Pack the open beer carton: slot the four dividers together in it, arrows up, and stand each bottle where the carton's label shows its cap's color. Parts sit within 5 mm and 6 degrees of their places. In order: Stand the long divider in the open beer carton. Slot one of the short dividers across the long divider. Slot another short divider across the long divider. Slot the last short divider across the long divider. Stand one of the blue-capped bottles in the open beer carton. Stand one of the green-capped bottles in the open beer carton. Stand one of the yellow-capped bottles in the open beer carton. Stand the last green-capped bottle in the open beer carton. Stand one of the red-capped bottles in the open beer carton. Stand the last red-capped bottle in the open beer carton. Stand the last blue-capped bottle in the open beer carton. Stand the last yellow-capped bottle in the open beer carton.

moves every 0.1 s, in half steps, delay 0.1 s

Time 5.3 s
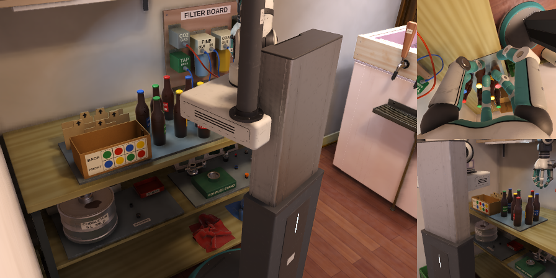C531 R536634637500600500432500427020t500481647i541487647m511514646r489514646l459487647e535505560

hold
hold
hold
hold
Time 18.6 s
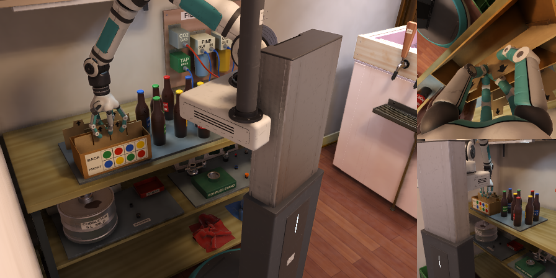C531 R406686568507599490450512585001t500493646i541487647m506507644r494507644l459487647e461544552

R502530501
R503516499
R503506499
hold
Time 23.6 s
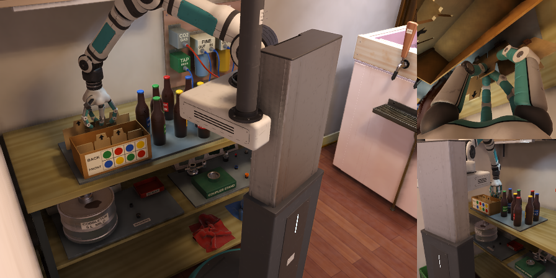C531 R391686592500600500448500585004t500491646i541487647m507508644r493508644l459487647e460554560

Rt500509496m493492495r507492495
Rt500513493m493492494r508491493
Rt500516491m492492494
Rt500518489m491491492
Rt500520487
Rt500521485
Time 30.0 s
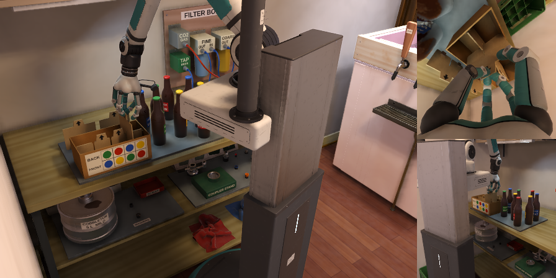C531 R421671578483598487417479448002t500499643i541487647m506512646r494512646l459487647e480525557

R504564500
R504554500
R505540499
R504528498
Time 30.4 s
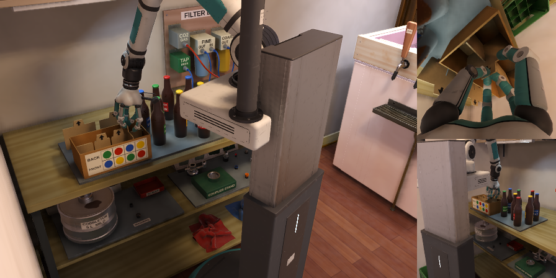C531 R422683578483598487417479448002t500499643i541487647m506512646r494512646l459487647e474532561

R503520499
R503514499
R504512500500502500500
R503514499
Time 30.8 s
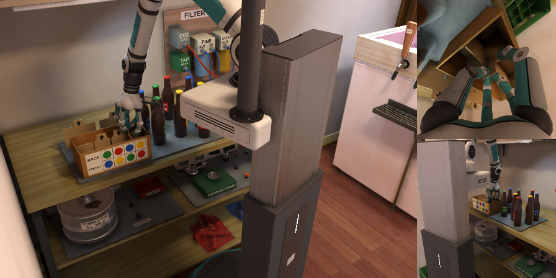C531 R422685578483598487417479448002t500500642i541487647m506512646r494512646l459487647e473534562

R503512499
R503506499
R504502500
R504498500
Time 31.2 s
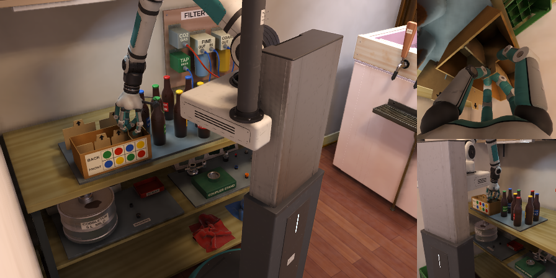C531 R422685578483598487417479448002t500500642i541487647m506512646r494512646l459487647e473533561

R503496499
R503496499
hold
hold
Rt500487504m504505500r496505500
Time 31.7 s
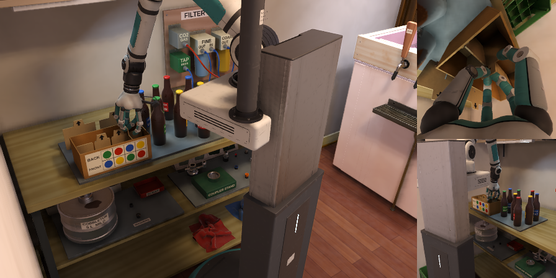C531 R422684578483598487417479449003t500499643i541487647m506512646r494512646l459487647e474533561

Rt500489503
Rt500489503
Rt500489502
Rm501500501r499500501
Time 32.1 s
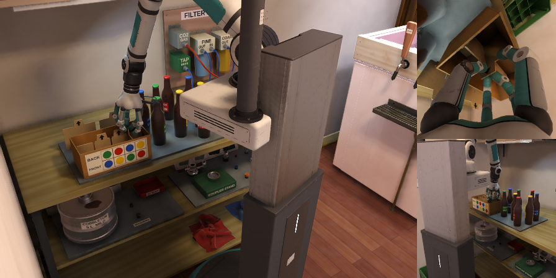C531 R422684577483598487417479449019t500486646i541487647m510517646r490517646l459487647e474533561

Rm501498501r499499501
Rr499498501
hold
Rr500499500
Rt500501500
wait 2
R503486499
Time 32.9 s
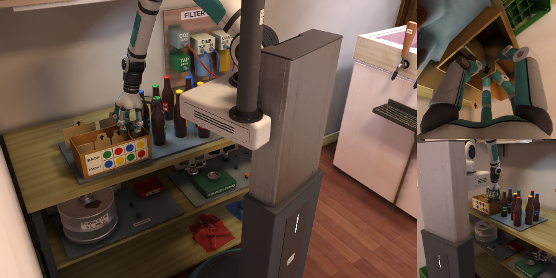C531 R422684578483598487417479449021t500482647i541487647m511515647r489515647l459487647e474533561

R503474499
R502468501
R502470504500502500500
R499476509501510498500
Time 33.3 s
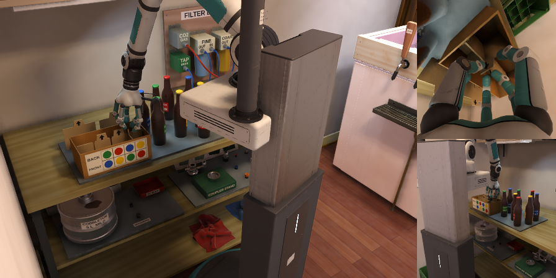C531 R422679578483598487417479449021t500482647i541487647m511515647r489515647l459487647e476529560

R495484513501520498500
R490486517501528498500
R489484523502534497500
R486484527503536495500
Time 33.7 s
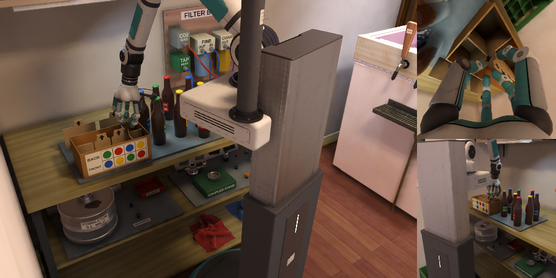C531 R420676581483598491409481463021t500482647i541487647m511515647r489515647l459487647e477528559

R485484526503536495500
R485486526502538497500
R485488526500538496500
R486490527500538496500
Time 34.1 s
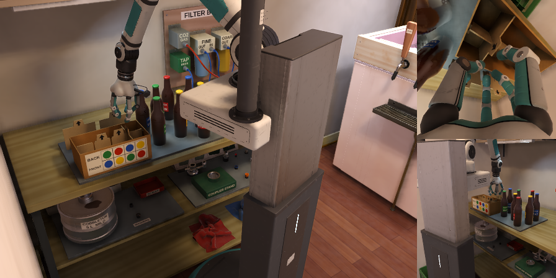C531 R416673587485599497402485488021t500482647i541487647m511515647r489515647l459487647e477528559

R483492529500538496500
R483494529500538496500
R483496529500538496500
R484500528500538496500
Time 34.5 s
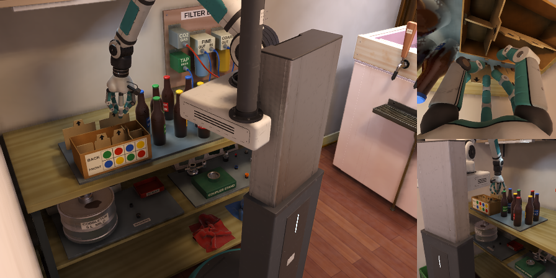C531 R412672593488599500402488516021t500482647i541487647m511515647r489515647l459487647e475531560

R484502528500536496500
R484504528499536495500
R484506528499538495500
R483508529498538496500
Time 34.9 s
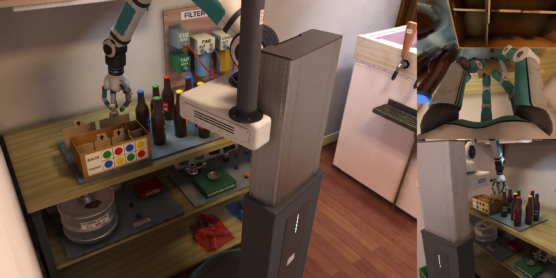C531 R408673599493600502410493542021t500482647i541487647m511515647r489515647l459487647e472536563

R484508530498538496500
R487508530498538496500
R485508529498538496500
R486510527498536496500
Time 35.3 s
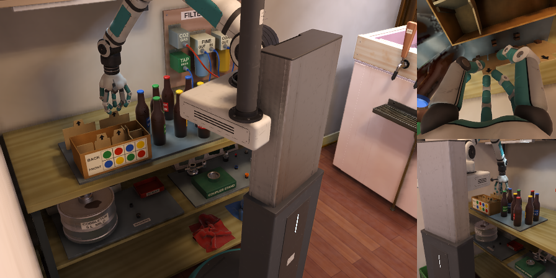C531 R404676606497600502427497569021t500482647i541487647m511515647r489515647l459487647e469543566

R486510527498536496500
R489508523498530499500
R492506518498524499500
R498504511498514499500
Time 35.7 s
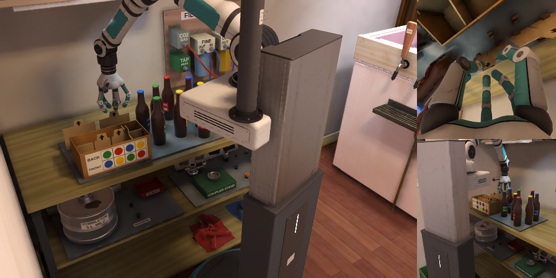C531 R401678611500600500443499582021t500482647i541487647m511515647r489515647l459487647e467549569

R501502505500506500500
hold
R503498499
hold
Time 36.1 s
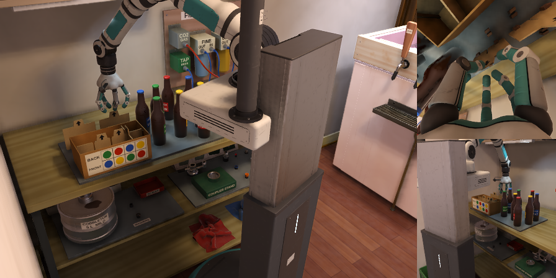C531 R401679612500600500447500585021t500482647i541487647m511515647r489515647l459487647e467550569

hold
R503504499
R503512499
R502524501
R502530501
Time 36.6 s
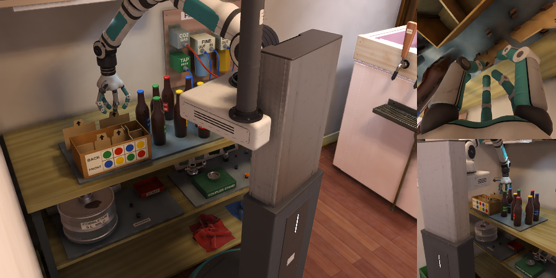C531 R401681612500600500447500585021t500482647i541487647m511515647r489515647l459487647e466552570

R503528499
R503516499
R503506499
hold
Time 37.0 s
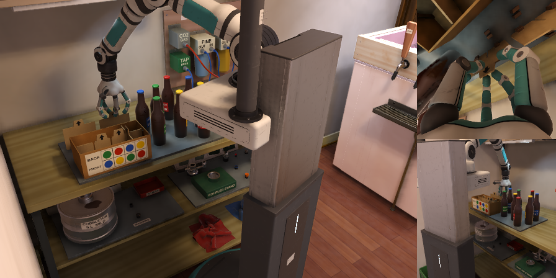C531 R401686612500600500447500585021t500482647i541487647m511515647r489515647l459487647e465555570

hold
Rt500509500m496495500r504495500
Rt500511499m494491496r507491496
Rt500512498m493490495r507490495
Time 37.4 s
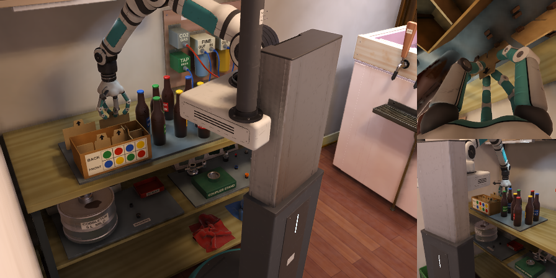C531 R401686612500600500447500585010t500489647i541487647m508511646r492511647l459487647e465555570

Rt500509497m493490493r507489493
Rt500508496m493491494r507490493
Rt500512493m492491493r508491493
Rt500515490m492491492r509491492
Rt500518488
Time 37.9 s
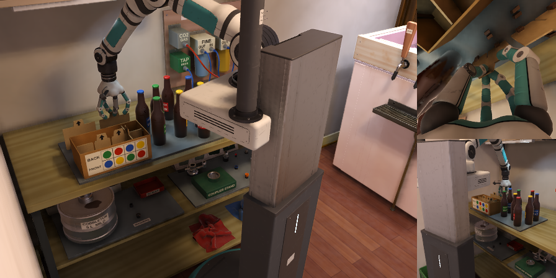C531 R401686612500600500447500585001t500493646i541487647m506507644r494507644l459487647e465555570

Rt500520486
Rt500521485r508490492
Rt500521485
hold
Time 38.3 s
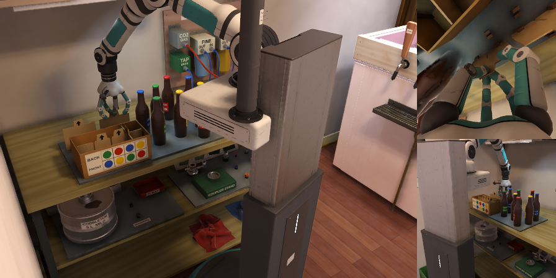C531 R401686612500600500447500585001t500495645i541487647m506508644r494508645l459487647e465555570

hold
R504486500
R504472500
R503454499500494500500
R504444498500484500500
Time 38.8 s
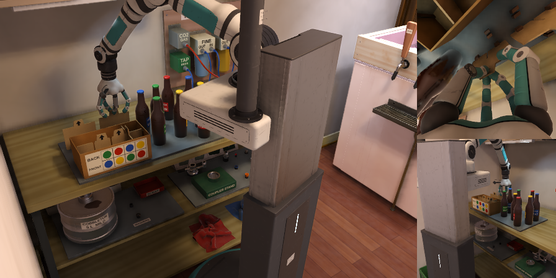C531 R401682612500600500447500584001t500495645i541487647m506508644r494508645l459487647e466551569

R503440495500474500500
R502444492500466500500
R503448488500462500500
R503450483500462500500
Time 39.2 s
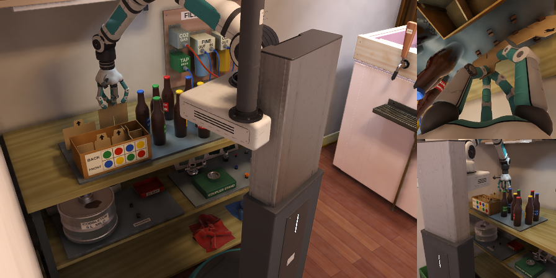C531 R401671610500600500430500572001t500495645i541487647m506508644r494508645l459487647e469543567

R506452478498462499500
R506452474498462499500
R506454471500464500500
R507458469500464500500
